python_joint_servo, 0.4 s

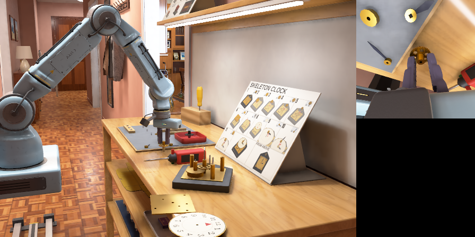R joints -1 40 7 106 -19 40 -41, 559 53 44, 0 0 -100, 70 -72 0, 19. Torso joints 503. Base. Camera 171 -1254 387, 32 93 -19, 94 -33 0
arm.servo_j([-0.013, 0.695, 0.129, 1.856, -0.327, 0.691, -0.711])
arm.gripper.move(0.019)
torso.move(0.503)
base.move(0.000, 0.000, 0.000)

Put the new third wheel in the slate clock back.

arm.servo_j([-0.010, 0.696, 0.130, 1.853, -0.328, 0.694, -0.715])
arm.gripper.move(0.000)
